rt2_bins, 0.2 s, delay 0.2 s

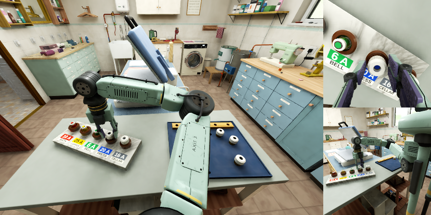R 600 234 89, 0 0 -100, 21 -98 0, 43. Base. Camera 243 -1 504, 80 -1 -60, -1 -100 0

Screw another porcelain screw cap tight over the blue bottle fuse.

0 128 128 128 128 128 204 193 128 128 128
